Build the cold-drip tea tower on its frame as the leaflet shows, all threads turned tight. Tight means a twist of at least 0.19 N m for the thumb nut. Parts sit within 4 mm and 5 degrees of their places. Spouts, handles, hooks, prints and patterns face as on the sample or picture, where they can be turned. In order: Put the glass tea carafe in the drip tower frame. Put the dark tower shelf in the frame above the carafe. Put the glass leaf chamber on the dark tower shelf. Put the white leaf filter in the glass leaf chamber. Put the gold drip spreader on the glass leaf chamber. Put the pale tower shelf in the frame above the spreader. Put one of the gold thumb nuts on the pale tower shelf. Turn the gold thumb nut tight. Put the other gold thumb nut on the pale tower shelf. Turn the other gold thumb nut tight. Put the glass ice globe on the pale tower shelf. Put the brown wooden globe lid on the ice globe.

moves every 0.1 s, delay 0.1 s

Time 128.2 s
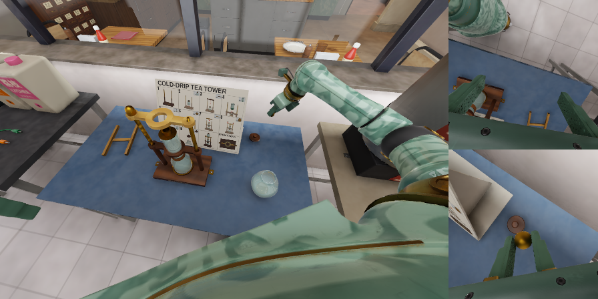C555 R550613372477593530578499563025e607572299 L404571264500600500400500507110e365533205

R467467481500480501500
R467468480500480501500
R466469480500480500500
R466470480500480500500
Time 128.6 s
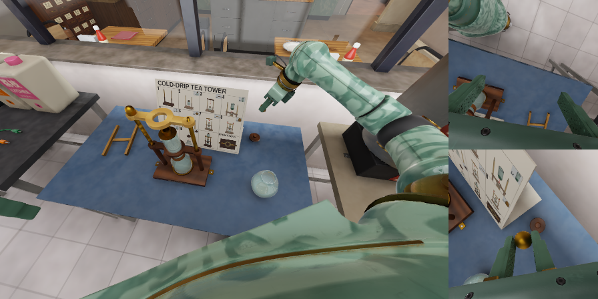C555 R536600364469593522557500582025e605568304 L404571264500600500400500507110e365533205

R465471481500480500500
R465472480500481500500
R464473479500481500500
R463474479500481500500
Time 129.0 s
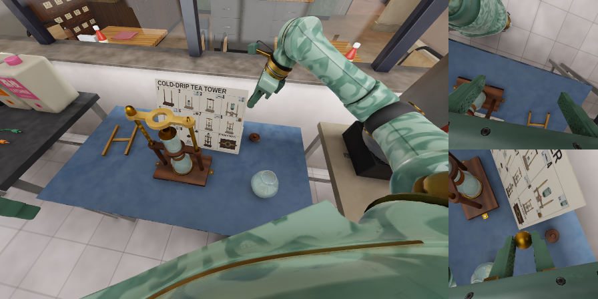C555 R519587354464593511528500596025e595564313 L404571264500600500400500507110e365533205

R461474478500480500500e469491519
R459475477500481500500e466491519
R457477475500481500500e464489518
R456479474500481500500e462487516
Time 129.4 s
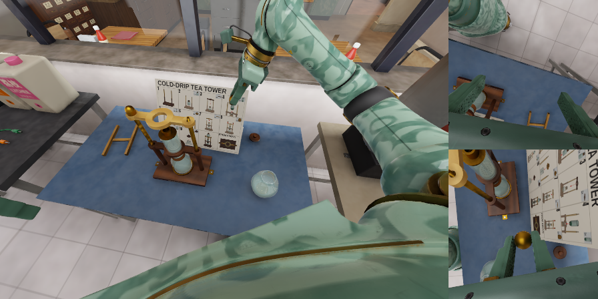C555 R502576345463593500500500600025e581559321 L404570264500600500400500507110e365533205

R455482473500482500500e460488513
R454486472500483500500e458490510
R456491471500485500500e459494507
R460495471500487501500e462498504
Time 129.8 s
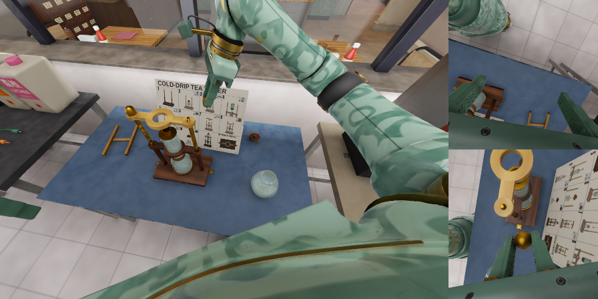C555 R485571335464593492477500597025e568555325 L404571264500600501400500507110e365533205

R469500477500491501500
R480502484500494500500
R491501492
R498500497
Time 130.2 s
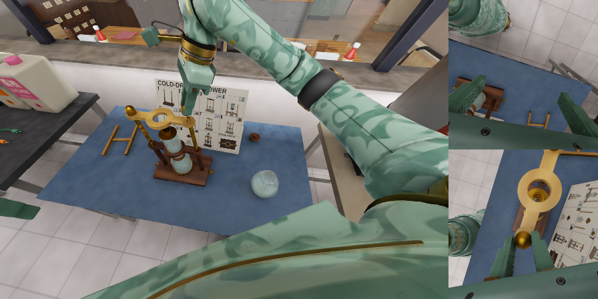C555 R473571326465593487465500594025e556555326 L404571264500600500400500507110e365533205

hold
hold
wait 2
R500500500
R501503500500500501500
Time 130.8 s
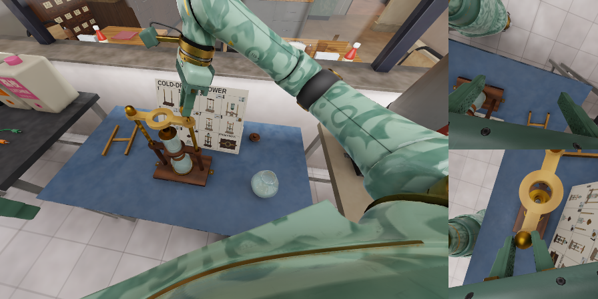C555 R473571326465593487466500594025e555555326 L404571264500600501400500507110e365533205

R501505500
R501505500
R500505500
R500505500
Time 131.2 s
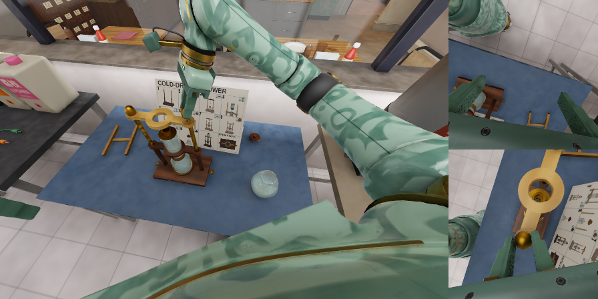C555 R473574326464593487466500594025e555557325 L404571264500600501400500507110e365533205

R500505500
R500505500
R500505500
R500499500
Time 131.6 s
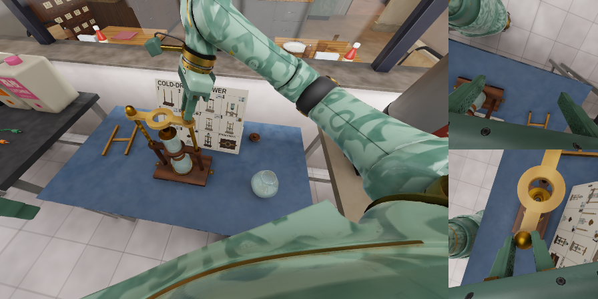C555 R473575326464592487465499594025e556559325 L404571264500600501400500507110e365533205

R501499500
hold
hold
hold
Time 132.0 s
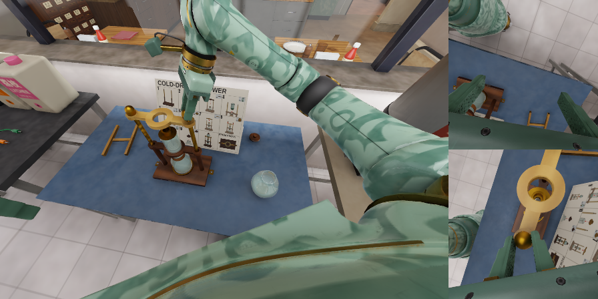C555 R473575326464593487466500594025e556558325 L404571264500600500400500507110e365533205

hold
R500497500
R500495499
hold
